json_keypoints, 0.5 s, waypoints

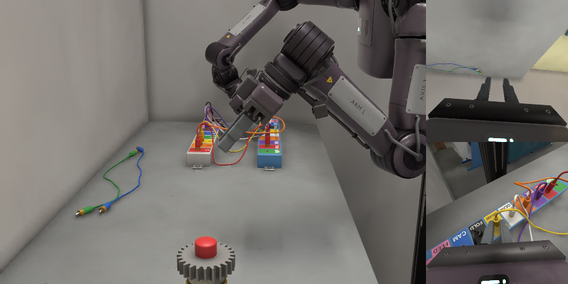R 361 -292 54, -62 37 -69, 51 86 1, 13. L 435 390 198, 64 0 -77, 0 100 0, 27. Base. Camera 380 1213 437, 9 -96 -28, -100 -9 -1
{"right": {"points": [435.0, -336.8, 137.1, 352.7, -306.1, 53.7, 369.5, -278.0, 53.9]}, "left": {"points": [358.1, 389.9, 290.6, 435.0, 413.6, 198.5, 435.1, 366.8, 198.5]}, "base": [0.0, 0.0, 0.000]}

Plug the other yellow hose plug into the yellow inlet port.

{"right": {"points": [435.5, -336.9, 136.9, 348.9, -312.7, 54.0, 372.9, -272.5, 53.9]}, "left": {"points": [357.7, 390.4, 290.0, 434.8, 414.2, 198.1, 435.0, 367.4, 198.1]}, "base": [0.1, -0.3, -0.001]}
